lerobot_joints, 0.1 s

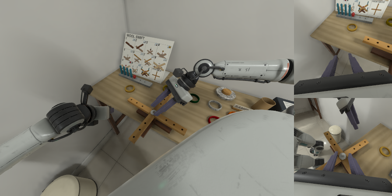R joints 32 92 -42 129 -67 49 -46, 361 -227 104, 20 61 -76, 95 -32 0, 44. L joints 63 25 -75 114 -144 78 54, 504 -20 74, 56 -32 -77, -50 -87 0, 46. Torso joints 300. Base. Head -32 47. Camera 138 -42 489, 58 -36 -73, -52 -85 0
{"right_j1.pos": 31.8, "right_j2.pos": 92.4, "right_j3.pos": -42.2, "right_j4.pos": 129.0, "right_j5.pos": -66.8, "right_j6.pos": 49.0, "right_j7.pos": -46.2, "right_grip.pos": 34, "left_j1.pos": 62.9, "left_j2.pos": 24.7, "left_j3.pos": -75.2, "left_j4.pos": 114.0, "left_j5.pos": -143.8, "left_j6.pos": 78.0, "left_j7.pos": 54.0, "left_grip.pos": 36, "t1.pos": 300.0, "forward.pos": 0.0, "left.pos": 0.0, "turn_left.pos": 0.0, "pan.pos": -31.5, "tilt.pos": 46.9}

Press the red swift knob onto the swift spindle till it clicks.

{"right_j1.pos": 39.7, "right_j2.pos": 94.7, "right_j3.pos": -47.0, "right_j4.pos": 127.6, "right_j5.pos": -62.7, "right_j6.pos": 51.2, "right_j7.pos": -47.6, "right_grip.pos": 30, "left_j1.pos": 63.0, "left_j2.pos": 24.6, "left_j3.pos": -75.1, "left_j4.pos": 114.0, "left_j5.pos": -143.6, "left_j6.pos": 78.1, "left_j7.pos": 54.0, "left_grip.pos": 36, "t1.pos": 298.9, "forward.pos": -0.1, "left.pos": 0.0, "turn_left.pos": 0.0, "pan.pos": -31.4, "tilt.pos": 46.8}
